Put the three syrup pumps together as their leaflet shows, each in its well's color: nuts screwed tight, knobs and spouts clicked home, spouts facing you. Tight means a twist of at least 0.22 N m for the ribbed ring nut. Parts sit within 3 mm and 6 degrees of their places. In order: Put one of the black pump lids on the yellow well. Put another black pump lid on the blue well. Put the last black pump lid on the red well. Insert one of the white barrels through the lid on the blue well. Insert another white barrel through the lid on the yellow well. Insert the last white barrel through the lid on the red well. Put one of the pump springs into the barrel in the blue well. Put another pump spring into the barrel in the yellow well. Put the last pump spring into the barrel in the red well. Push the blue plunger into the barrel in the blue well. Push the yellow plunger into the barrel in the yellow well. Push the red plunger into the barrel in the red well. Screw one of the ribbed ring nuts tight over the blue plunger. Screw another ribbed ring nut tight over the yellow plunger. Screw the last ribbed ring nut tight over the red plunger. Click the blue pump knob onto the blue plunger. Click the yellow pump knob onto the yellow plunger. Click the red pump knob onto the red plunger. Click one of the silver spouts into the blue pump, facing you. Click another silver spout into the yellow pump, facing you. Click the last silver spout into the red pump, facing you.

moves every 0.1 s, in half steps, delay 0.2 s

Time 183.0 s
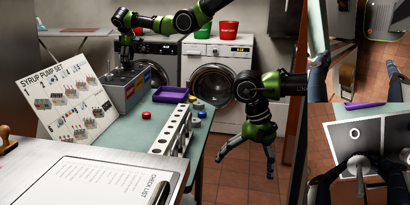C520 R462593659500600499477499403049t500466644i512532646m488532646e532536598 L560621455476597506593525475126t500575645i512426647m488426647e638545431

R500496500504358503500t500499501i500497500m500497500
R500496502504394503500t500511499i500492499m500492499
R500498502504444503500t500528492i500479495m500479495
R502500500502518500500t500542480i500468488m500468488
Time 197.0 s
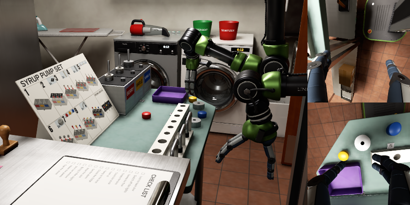C520 R539611603500600500471500404062t500460645i512540647m488539647e609575554 L560621455475597506593525475126t500575645i512426647m488426647e638545431

hold
R505510495
hold
hold
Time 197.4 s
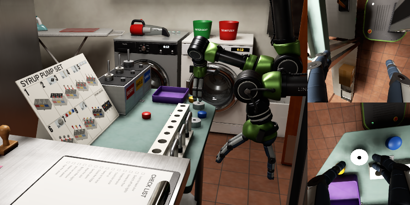C520 R545617598500600500472500404062t500460645i512540647m488539647e620572551 L560621455475597506593525475126t500575645i512426647m488426647e638545431

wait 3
R498500502
R497502504
hold
hold
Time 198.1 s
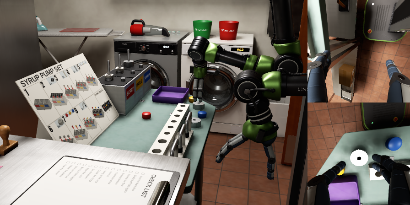C520 R545617598500600500472500404062t500460645i512540647m488539647e620572551 L560621455475597506593525475126t500575645i512426647m488426647e638545431

hold
R500522500
R500542500
R502556498
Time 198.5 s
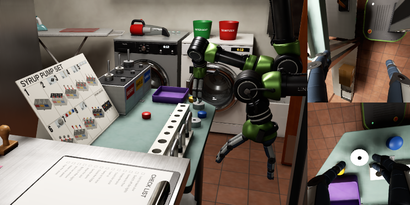C520 R545618598500600500472500404062t500460645i512540647m488539647e620572551 L560621455475597506593525475126t500575645i512426647m488426647e638545431

R500554500t500504501i500496500m500496500
R500538500t500507500i500493500m500494500
R500522500t500513498i500490499m500490499
R500510500t500503500i500497500m500497500
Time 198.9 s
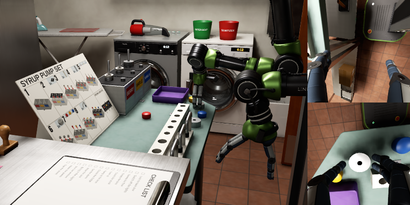C520 R545625598500600500472500404059t500462646i512538647m488538647e620572551 L560621455475597506593525475126t500575645i512426647m488426647e638545431

Rt500502500i500498500m500498500
Rt500518495i500485497m500485497
Rt500534486i500473492m500473492
Rt500538481i500468488m500468488
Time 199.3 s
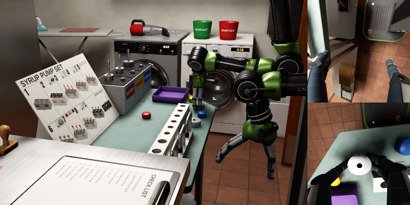C520 R545627598500600500472500404047t500468645i512532647m488533647e620572550 L560621455475597506593525475126t500575645i512426647m488426647e638545431

Rt500532486i500472491m500472491
R500496500t500526491i500476493m500476493
R500478500t500522493i500478494m500478494
R498454500500498500500t500521493i500480494m500479494
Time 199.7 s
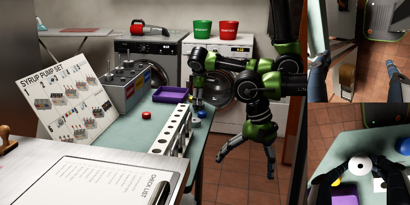C520 R545627598500600500472500404042t500472643i512531646m488531646e620572550 L560621455475597506593525475126t500575645i512426647m488426647e638545431

R489418502500496500500t500520494i500481495m500481495
R481390507500492500500
R465372512500486500500t500519494i500482495m500482495
R454366516498480500500
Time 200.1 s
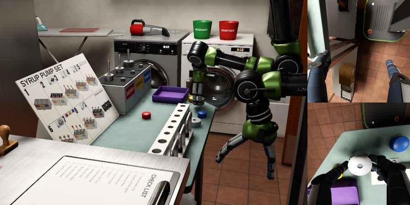C520 R544620599500600500473500404043t500471644i512531646m488531647e620572551 L560621455475597506593525475126t500575645i512426647m488426647e638545431

R437370521498476500500
R424376525500472500500
R411386531500466500500
R403396533500464500500
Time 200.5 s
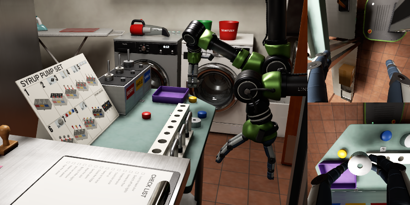C520 R537600601500600500483500401043t500471644i512531646m488531646e611574554 L560621455475597506593525475126t500575645i512426647m488426647e638545431

R394406538500460500500
R385416540500458500500
R379424541500458500500
R374432542500456500500
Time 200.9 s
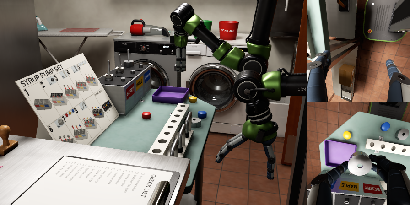C520 R522584606500600499503499400043t500471644i512531646m488531646e592575562 L560621455475597506593525475126t500575645i512426647m488426647e638545431

R372440544502456500500
R370448545502456500500
R368456545502456502500
R365462547500456502500
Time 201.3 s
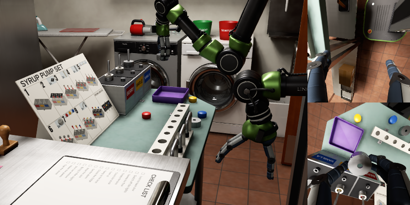C520 R502574613501600500526499403043t500471644i512531646m488531646e571571570 L560621455475597506593525475126t500575645i512426647m488426647e638545431

R364470546500454502500
R364476546500454502500
R362482546500454502500
R364486544501456504500
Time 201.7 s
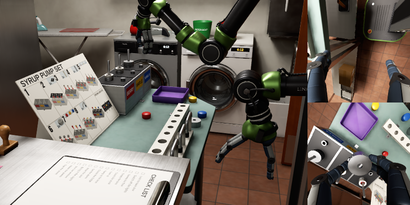C520 R481568620501600500548499413043t500471644i512531646m488531646e555563577 L560621455475597506593525475126t500575645i512426647m488426647e638545431

R377488541501454504500
R398494534501456504500
R435510523500462502500
R468526510500472502500
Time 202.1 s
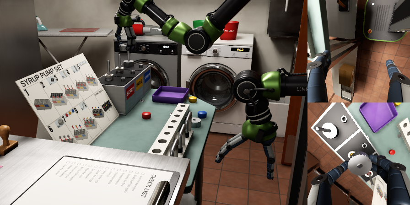C520 R460566627501600500568499427043t500471644i512531646m488531646e542553583 L560621455476597506593525475126t500575645i512426647m488426647e638545431

R489526502
hold
R500506498
hold
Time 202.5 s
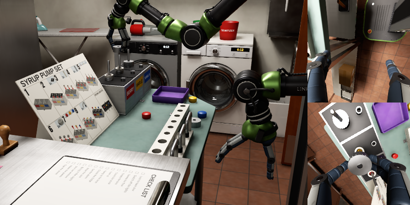C520 R453569629501600500578499438043t500471644i512531646m488531646e538549586 L560621455475597506593525475126t500575645i512426647m488426647e638545431

hold
hold
hold
hold
R504496499
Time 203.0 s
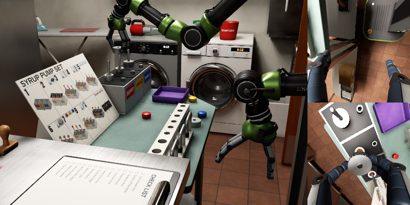C520 R453570629500600500579500438043t500471644i512531646m488531646e539550586 L560621455476597506593525475126t500575645i512426647m488426647e638545431

R505496497
hold
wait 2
R506512499
R508526499
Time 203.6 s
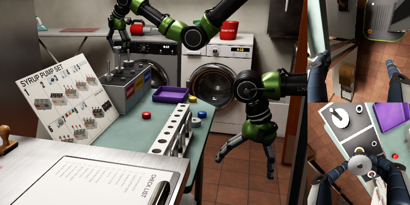C520 R454570629500600500579500438043t500471644i512531646m488531646e539550586 L560621455476597506593525475126t500575645i512426647m488426647e638545431

R508538499
R504540499
R502538498
R502538498
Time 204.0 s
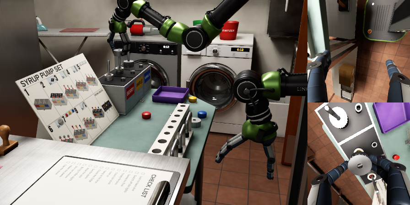C520 R454574629500600500579500438043t500471644i512531646m488531646e540551585 L560621455476597506593525475126t500575645i512426647m488426647e638545431

R500546498
R498556498
R498560498
R500554498
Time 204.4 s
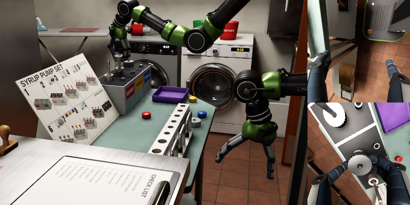C520 R454581629500600500579500438043t500471644i512531646m488531646e542553584 L560621455476597506593525475126t500575645i512426647m488426647e638545431

R502544498t500520495i500481495m500481495
R502530500
R502518500
hold
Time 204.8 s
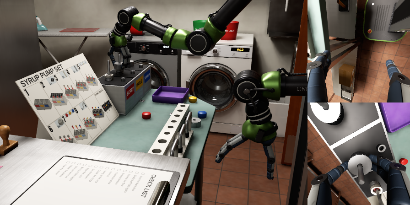C520 R454589629500600500579500438043t500471644i512531646m488531646e544555584 L560621455476597506593525475126t500575645i512426647m488426647e638545431

R502504498500500502500t500519495i500483495m500482495
hold
Rt500517495m500484495
Ri500484496m500484496
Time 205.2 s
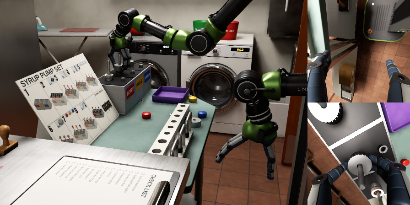C520 R454591629500600500579500438043t500471644i512531646m488531646e544555583 L560621455475597506593525475126t500575645i512426647m488426647e638545431

R502504500500506500500t500517496
R502504500500536498500t500516496i500485496m500485496
R502504500498574498500t500515496i500486496
R504500501500604498500i500487497m500487497
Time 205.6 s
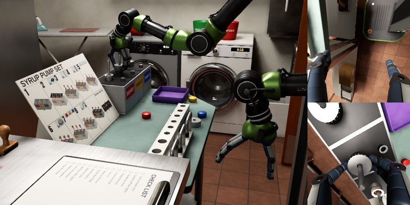C520 R454591629499600500578501437043t500470645i512530646m488531646e545555583 L560621455475597506593525475126t500575645i512426647m488426647e638545431

R504500501500618500500t500515496
R504500501502624500500t500516496
R504500501502626500500
R504500501500628498500t500518496i500486497m500486497
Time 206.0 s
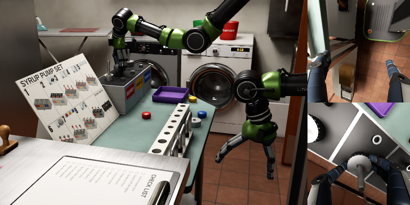C520 R454591629500600499537499407043t500470645i512530646m488530646e540552582 L560621455475597506593525475126t500575645i512426647m488426647e638545431

R504500501500628498500
R506500501500628498500
R506500499500620498500t500513497i500489498m500489498
R506498499500588498500t500504499i500496499m500496499
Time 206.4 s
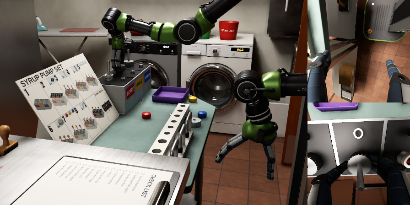C520 R454591629499600499470499405043t500470645i512530646m488531646e531544583 L560621455475597506593525475126t500575645i512426647m488426647e638545431

R504498501500544498500t500499500i500501500m500501500
R504498501500476500500t500498500i500502500m500502500
R502498500500416500500t500497500i500503500m500502500
R502498500500374500500m500502500
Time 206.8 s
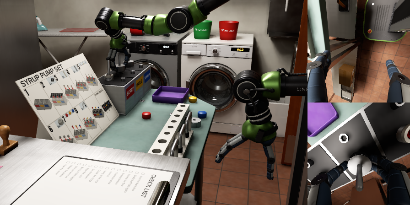C520 R454591629500600500433500426046t500469645i512532646m488532646e524533586 L560621455476597506594525475126t500575645i512426647m488426647e638545431

R502496500502354500500
R502494500502348500500t500498500
R502494500502354500500t500503501i500496501m500496501
R502496502504392501500t500505500i500496500m500496500
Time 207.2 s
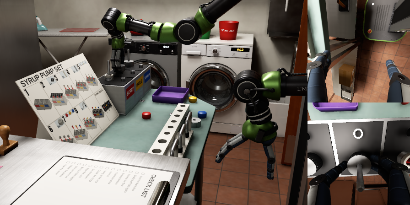C520 R454591629500600499489499401051t500466645i512534646m488534646e531544583 L560621455475597506593525475126t500575645i512426647m488426647e638545431

R500498502504444503500t500521495i500484497m500484497
R502500500502518502500t500534486i500474492m500474492
R502500498500582502500t500529488i500477493m500476493
R504500499500626500500t500526491i500478494
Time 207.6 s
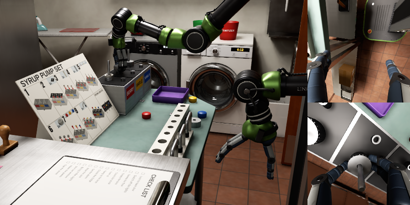C520 R454591629500600500542500409043t500470645i512530646m488531646e540552582 L560621455475597506593525475126t500575645i512426647m488426647e638545431

R505498497502646500500t500522493i500481495m500480495
R503498496502654498500t500520495i500482496m500481496
R502498498502650498500t500514496i500487497m500486497
R504498499502612498500t500505499i500496499m500495499
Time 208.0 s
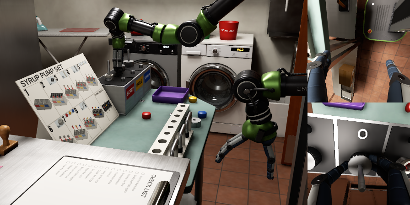C520 R454591629499600499482498402042t500471644i512530646m488531646e533546583 L560621455475597506593525475126t500575645i512426647m488426647e638545431

R504496501503558496500t500500499i500501500m500501500
R504496501502484498500t500499500i500503500m500503500
R502498500500420498500t500498500i500503500m500503500
R502498500500376500500
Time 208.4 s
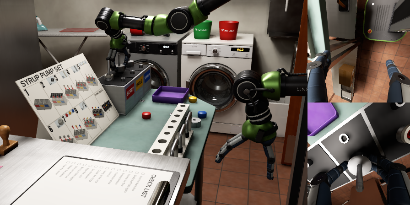C520 R454591629500600500433500426046t500469644i512531646m488532646e524533586 L560621455476597506594525475126t500575645i512426647m488426647e638545431

R502496500500354500500
R504496501502348500500i500501500
R502496500504352501500t500499501i500496500m500496500
R502498500504390501500t500499501
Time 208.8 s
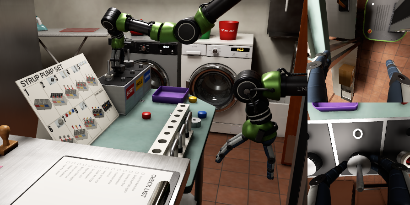C520 R454591629500600498489498401050t500466644i512534646m488534646e531543583 L560621455475597506593525475126t500575645i512426647m488426647e638545431

R502498500504444503500i500500501m500500501
R502500500502520502500t500513498i500492499m500492499
R504500501500582500500t500530490i500479494m500479494
R502500500500626500500t500541480i500468488m500467488
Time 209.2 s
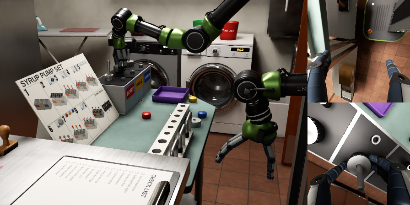C520 R454591629500600500542500409049t500466645i512531647m488532647e540552582 L560621455475597506593525475126t500575645i512426647m488426647e638545431

R504498499500646500500t500534485i500474491m500472491
R502498498502654500500t500527490i500479494m500478494
R504496499502648498500t500518495i500485497m500485497
R504496499505610497500t500506499i500495499m500495499
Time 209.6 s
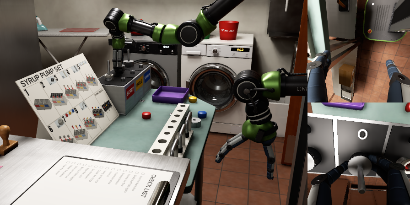C520 R454592629499600498481498402042t500471644i512529646m488531646e533546583 L560621455475597506593525475126t500575645i512426647m488426647e638545431

R504494501503560496500t500499500i500501500m500501500
R504496501502490498500t500499500i500502500m500502500
R502496500500434500500t500498500i500503500m500502500
R502498500500396500500t500498500m500502500
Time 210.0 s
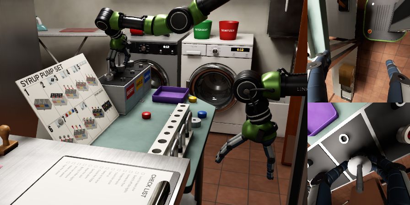C520 R454592629500600500433500426046t500469644i512531646m488533647e524533586 L560621455476597506594525475126t500575645i512426647m488426647e638545431

R502496500500378500500
R502498500502370500500
R502498500502368500500i500501500
R502498500502368500500
